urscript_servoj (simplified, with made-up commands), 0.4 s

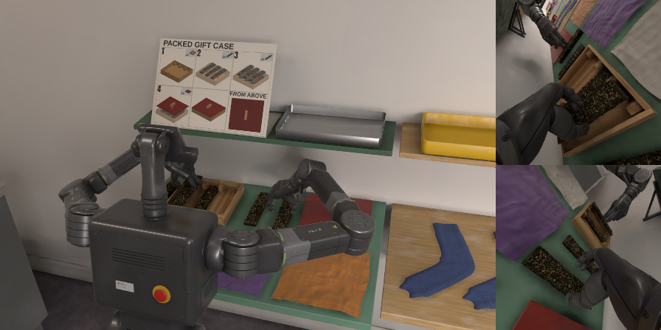R joints 89 53 -73 92 107 -65 -64, 561 -200 807, 24 2 -97, -4 100 1, 57, tips 15 11 124, 24 83 125, 7 83 125, -10 41 66, -21 39 59. L joints 78 44 -53 89 92 -75 -55, 586 178 821, 25 1 -97, -4 100 0, 36, tips 16 -20 125, 23 -71 126, 7 -71 125, -10 -42 57, -22 -41 52. Torso joints 151. Base. Camera -766 -547 1788, 82 29 -50, 31 -95 -5
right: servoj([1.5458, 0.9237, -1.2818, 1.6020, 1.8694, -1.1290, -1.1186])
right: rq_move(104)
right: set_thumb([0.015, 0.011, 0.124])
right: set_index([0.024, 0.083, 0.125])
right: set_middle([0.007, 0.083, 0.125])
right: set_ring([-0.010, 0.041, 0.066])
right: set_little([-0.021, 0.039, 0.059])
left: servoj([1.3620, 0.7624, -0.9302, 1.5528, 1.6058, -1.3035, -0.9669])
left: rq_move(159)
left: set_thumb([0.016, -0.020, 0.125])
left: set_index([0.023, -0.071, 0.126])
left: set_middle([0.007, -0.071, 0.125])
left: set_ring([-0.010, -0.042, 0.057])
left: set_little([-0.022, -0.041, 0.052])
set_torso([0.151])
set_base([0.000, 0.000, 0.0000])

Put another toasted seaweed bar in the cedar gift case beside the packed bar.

right: servoj([1.5391, 0.9285, -1.2839, 1.6115, 1.8620, -1.1179, -1.1081])
right: rq_move(103)
right: set_index([0.024, 0.082, 0.125])
right: set_ring([-0.010, 0.041, 0.065])
right: set_little([-0.021, 0.039, 0.060])
left: servoj([1.3507, 0.7626, -0.9316, 1.5528, 1.6008, -1.2944, -0.9722])
left: rq_move(199)
left: set_thumb([0.016, -0.027, 0.124])
left: set_index([0.024, -0.068, 0.125])
left: set_middle([0.006, -0.067, 0.124])
left: set_ring([-0.010, -0.041, 0.058])
left: set_little([-0.021, -0.041, 0.052])
